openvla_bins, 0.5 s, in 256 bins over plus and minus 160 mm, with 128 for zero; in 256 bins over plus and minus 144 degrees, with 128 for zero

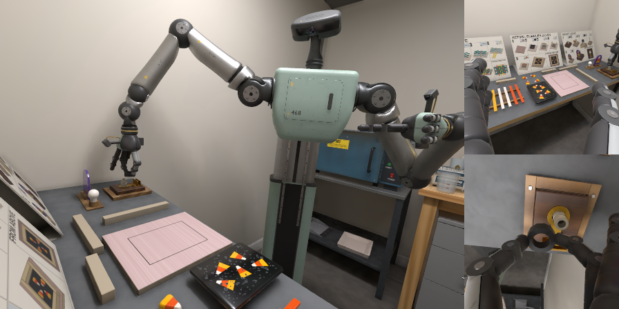R -407 66 851, -8 98 16, -83 -15 53, 29, tips 0 -25 144, 23 86 142, 0 22 146, -23 88 140. L 387 -63 517, -95 5 -32, -32 -13 94, 126, tips 0 76 145, 23 -74 147, 0 -74 147, -23 -74 147. Base. Camera 338, 8 -98 -17

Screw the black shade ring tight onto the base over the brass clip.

106 133 139 128 128 128 29 128 128 128 128 128 128 128 128 128 128 128 128 128 128 128 128 128 128 255 128 128 128 128 128 128 128 128 128 128 128 128 128 128 128
